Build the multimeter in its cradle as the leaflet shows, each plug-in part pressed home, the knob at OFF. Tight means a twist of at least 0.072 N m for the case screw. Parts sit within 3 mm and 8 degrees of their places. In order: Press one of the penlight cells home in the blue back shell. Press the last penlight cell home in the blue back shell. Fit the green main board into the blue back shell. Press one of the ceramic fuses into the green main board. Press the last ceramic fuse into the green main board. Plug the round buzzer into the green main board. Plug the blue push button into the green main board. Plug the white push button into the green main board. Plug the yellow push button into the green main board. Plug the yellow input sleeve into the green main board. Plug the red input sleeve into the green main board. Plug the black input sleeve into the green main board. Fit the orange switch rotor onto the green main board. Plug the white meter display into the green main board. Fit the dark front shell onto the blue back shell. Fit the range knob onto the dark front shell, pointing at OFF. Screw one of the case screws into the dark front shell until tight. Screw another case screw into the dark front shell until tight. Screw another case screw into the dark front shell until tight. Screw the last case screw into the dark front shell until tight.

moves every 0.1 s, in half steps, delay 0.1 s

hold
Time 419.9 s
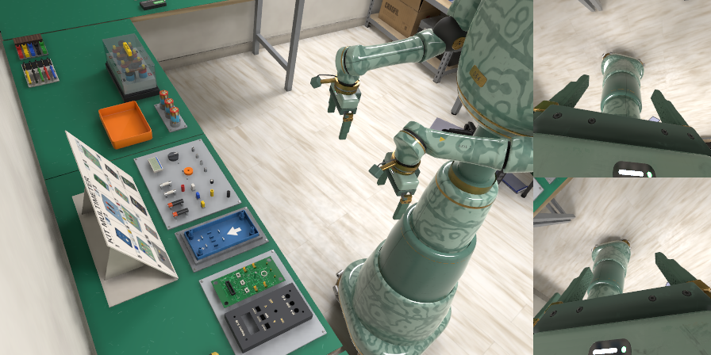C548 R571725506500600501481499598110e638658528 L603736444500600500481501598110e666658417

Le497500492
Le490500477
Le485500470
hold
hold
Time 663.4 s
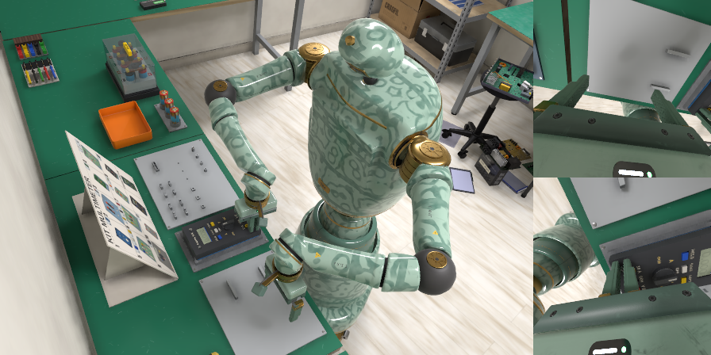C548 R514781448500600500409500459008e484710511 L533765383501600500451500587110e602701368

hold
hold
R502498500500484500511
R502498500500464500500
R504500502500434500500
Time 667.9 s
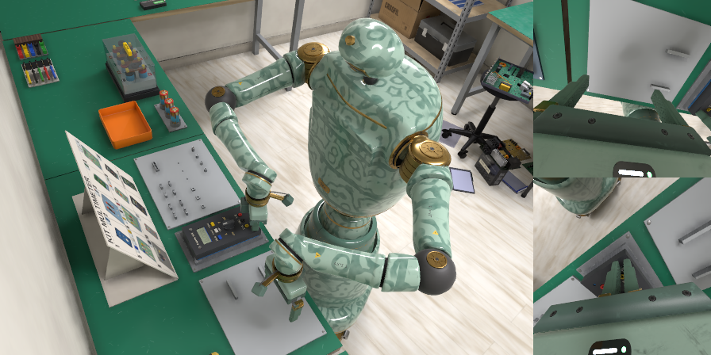C548 R514781449500600501502501400008e484717514 L533765383501600500451500587110e602701368

R500498498500550500500
R500498498500536500500
R500498498500534500500e500500500
R500498498498534500500
R500498498498538500500
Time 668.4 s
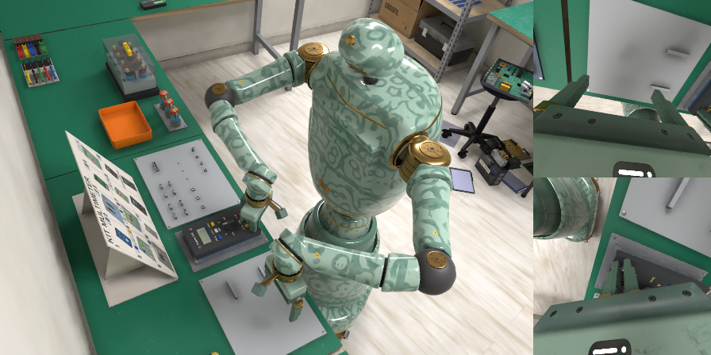C548 R514781448500600501453501412008e484714512 L532765383501600500451500587110e602701368

R498498498500562500500
R498498498500584500500
R498498498500570502500
R498498498500538502511
R502498500500490500500
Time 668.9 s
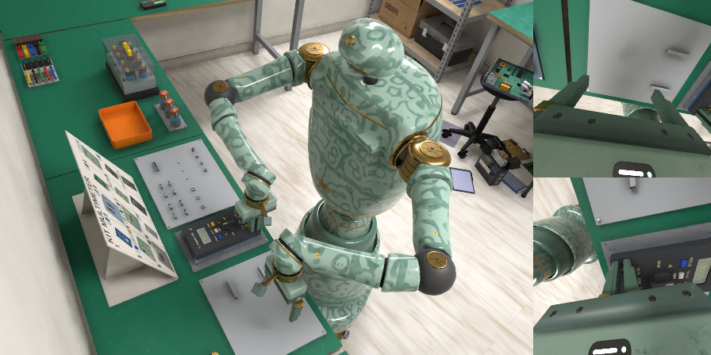C548 R514781448500600501413500451008e484710511 L532765383501600500451500587110e602701368

R504500502500446500500
R504500504500418500500
R503500506500402500500
R503498506500396500500
R503500506500396500500
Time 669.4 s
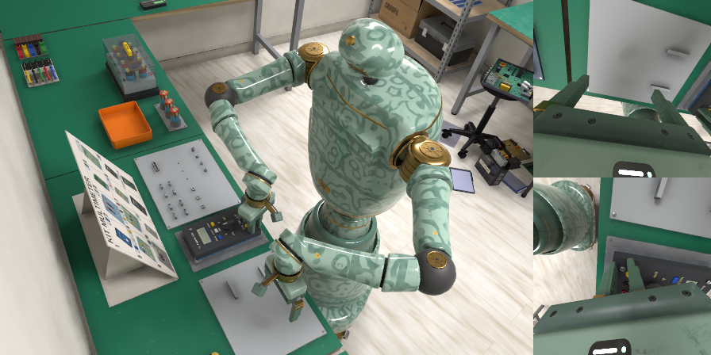C548 R514781448500600500447500415019e484713512 L533765383501600500451500587110e602701368

R501500506500396500500
R499500506500396500500
R499498506500396500500
R497498506500402500500
R498500504500428500500
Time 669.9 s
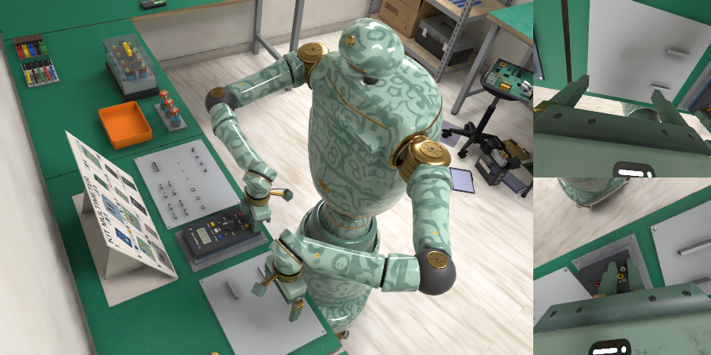C548 R514781450500600500541500409019e484719515 L533765383501600500451500587110e602701368

R500500502500462500481
R502500500500510500500
R502498498500552500500
R504500496500582502500e501488492
R504500496500598502500
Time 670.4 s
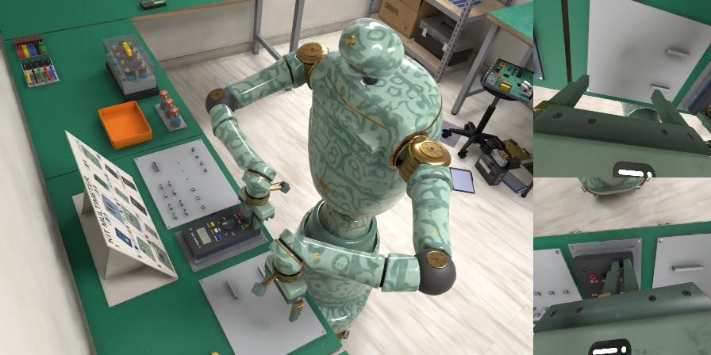C548 R514781450500600500555500417008e484720515 L533765383501600500451500587110e602701368

R503498494500604500500
R501498494500604500500
R499498494500604500500
R498498496498604500500
R498498496498604500500
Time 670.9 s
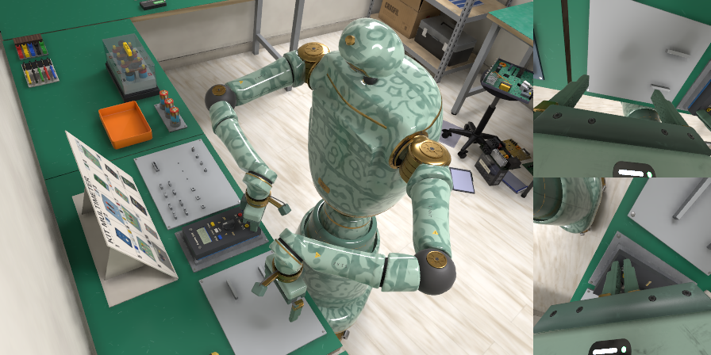C548 R514781448500600501464501407008e485714512 L533765383501600500451500587110e602701368

R496498496500598500500
R498498498500574500500
R498498498500544500500
R500498500500520500500
hold
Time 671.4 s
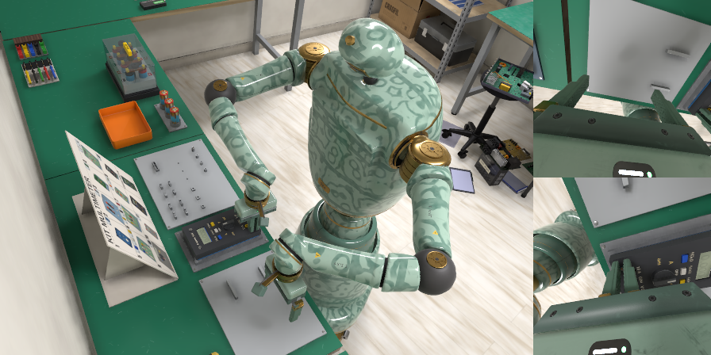C548 R514781448500600501410500456008e485709511 L532765383501600500451500587110e602701368

hold
R502498500500484500511
R502498500500464500500
R504500502500434500500
R504500504500410500500
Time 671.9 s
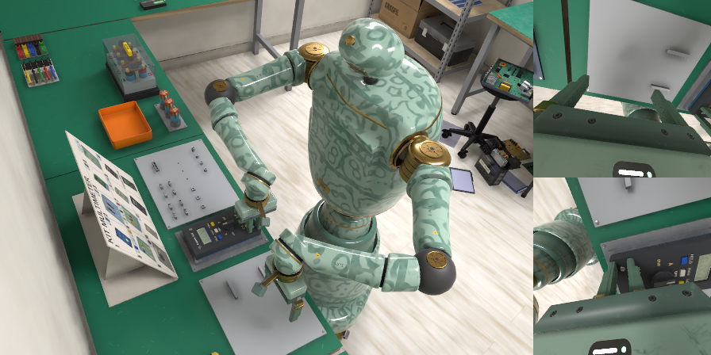C548 R514781447500600501415500448019e485710511 L533765383501600500451500587110e602701368

R503500506500400500500
R503498506500398500500
R503500506500398500500
R501500506500398500500
R499500506500398500500
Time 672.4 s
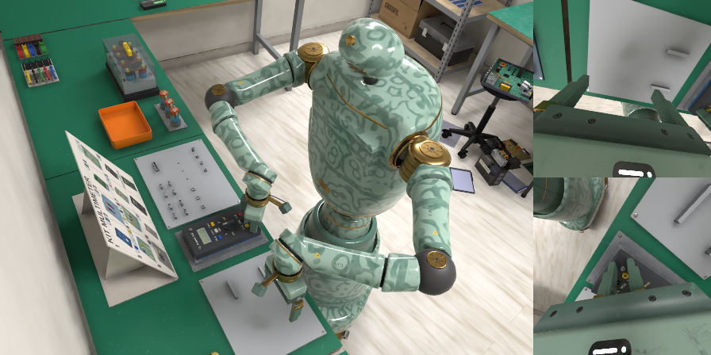C548 R515781449500600501489501401019e484716513 L533765383501600500451500587110e602701368

R499498506500400500500
R500498504500412500500e503526510
R500500504500432500481
R500500502500488500500
R502500498500544500500
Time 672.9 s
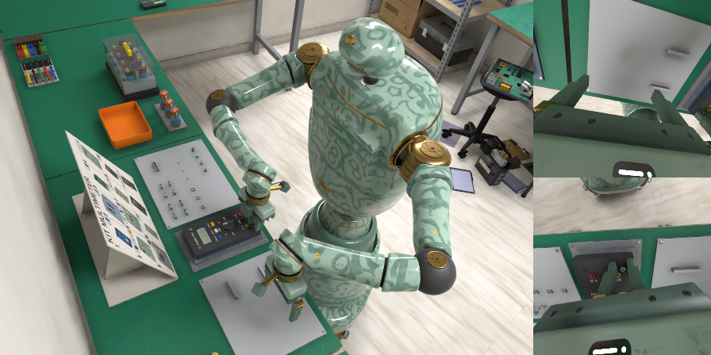C548 R514781450500600501567501425014e485722515 L533765383501600500451500587110e602701368

R502500496500582500500
R503500494500598502500
R501500494500604502500
R501500494498604500500
R498500496498604500500
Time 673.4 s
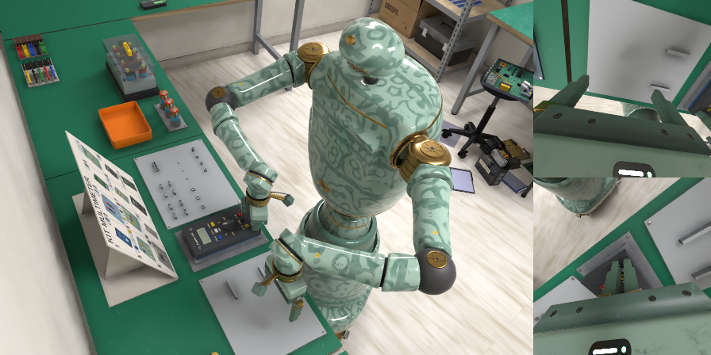C548 R515781449500600501502501400008e485717513 L533765383501600500451500587110e602701368

R498500496500604500500
R496500496500604500500
R496500498500598500500
R496500498500574500500
R498500500500540502511
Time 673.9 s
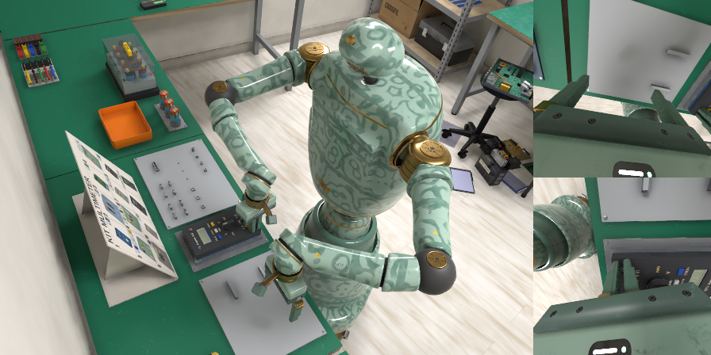C548 R514781448500600500419500441008e485710511 L533765383501600500451500587110e602701368

R500500502500490502500
R504498502500446500500
R504498504500416500500
R504500504500402500500
R503500506500398500500e501530508
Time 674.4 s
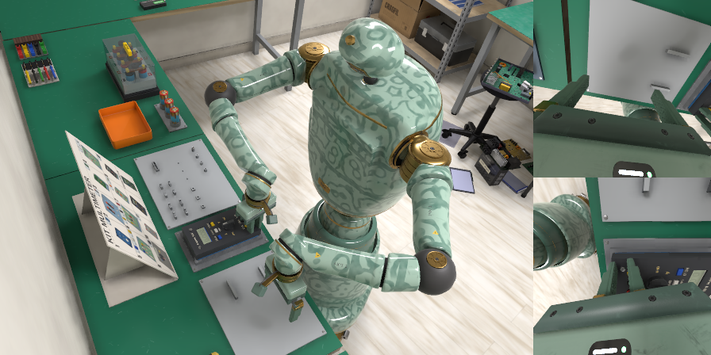C548 R514781448500600500432500427019e484711512 L533765383501600500451500587110e602701368

R503498506500396500500
R501498506500396500500
R501500506500396500500
R499500506502396500500
R497498506500402500500
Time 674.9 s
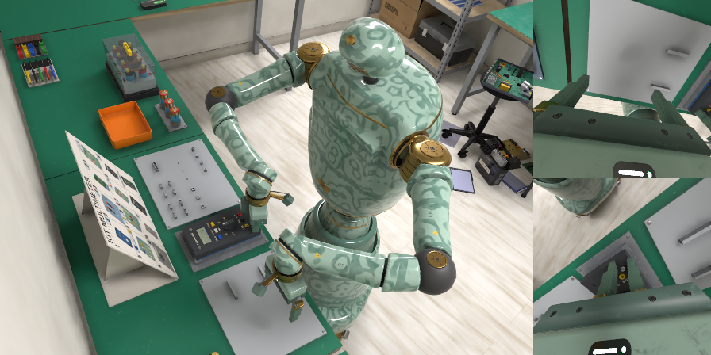C548 R515781449500600500522500403019e485718514 L533765383501600500451500587110e602701368

R500500504500426500500
R500500502500460500481
R502500500500510500500
R502498498500554500500
R502498496500584502500
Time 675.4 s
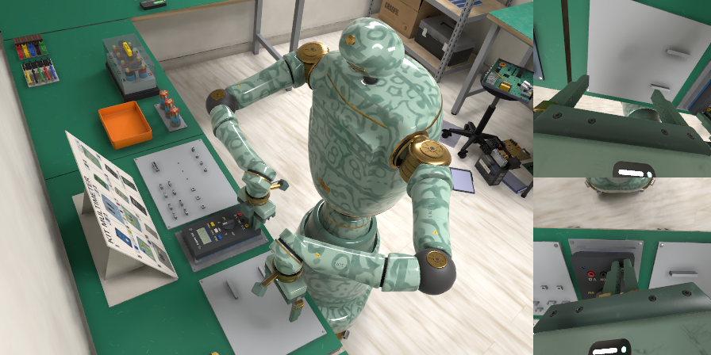C548 R514781450500600501565500424008e485721515 L533765383501600500451500587110e602701368

R503498494500598502500e499484492
R501498494498602500500
R501498494498604500500
R498498496500604500500
R498498496500604500500
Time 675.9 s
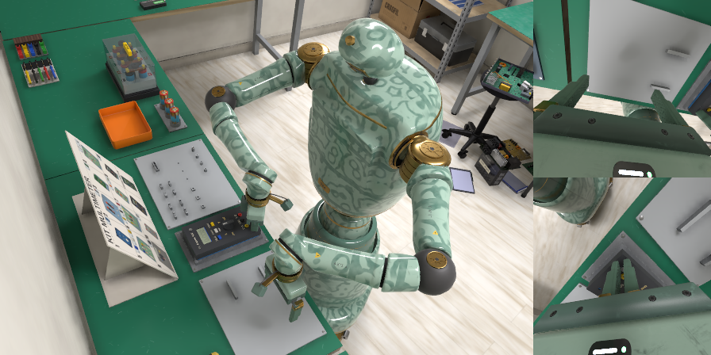C548 R515781449500600500483500401008e484716513 L532765383501600500451500587110e602701368

R498498496500604500500
R496498496500598502500
R498498498500572502500
R498498500500540500511
R502498502500490500500
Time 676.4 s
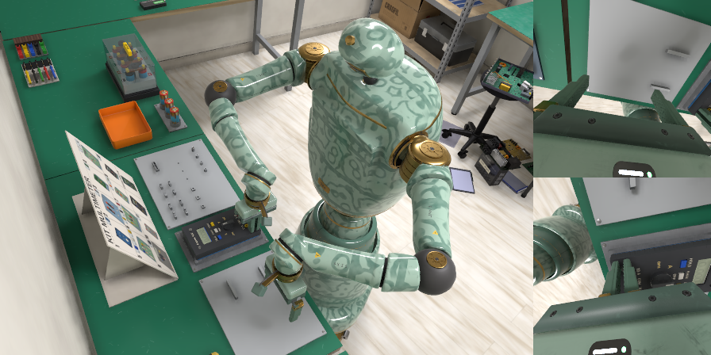C548 R514781447500600501413500450008e485710511 L533765383501600500451500587110e602701368

R504498502500446500500
R504500504500418500500
R504500504500402500500
R504498504500396500500
R503500506500396500500
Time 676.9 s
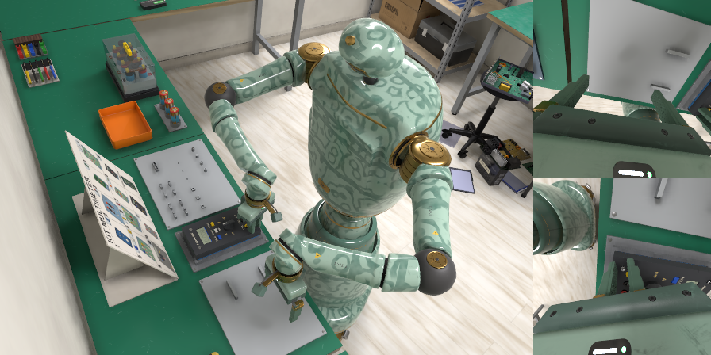C548 R514781448500600500447500415019e484713512 L533765383501600500451500587110e602701368

R501500506500396500500
R501500508500396500500
R499498508500396500500
R497498506500402500500
R498500504500428500500e503522506
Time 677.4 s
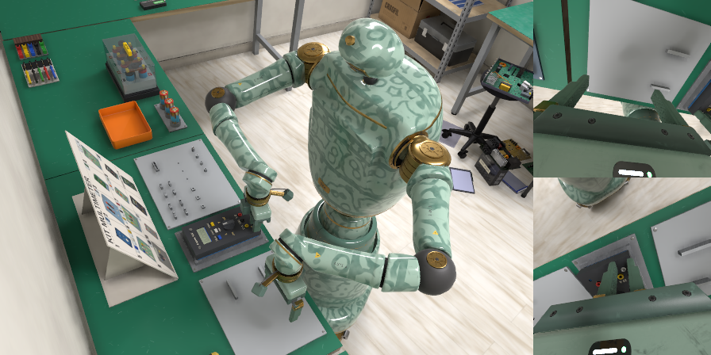C548 R514781450500600500541500409019e484719515 L533765383501600500451500587110e602701368

R500500502500460500481
R502500500500510500500
R502498498500554502500
R502498496500584502500
R503498494500598500500
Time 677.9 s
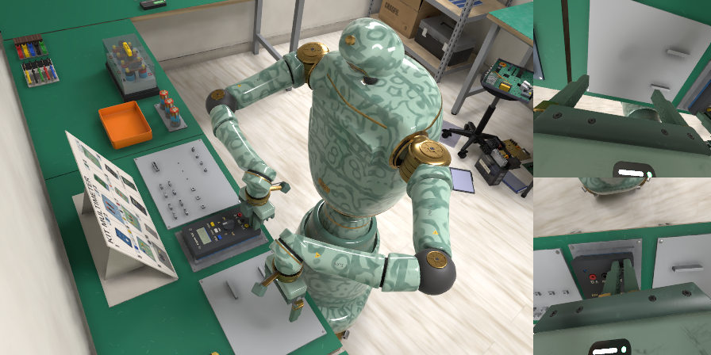C548 R514781450500600501555501417008e485721515 L533765383501600500451500587110e602701368

R501498494498602500500
R501498494498604500500
R498498496500604500500
R498498496500604500500
R496498496500604502500
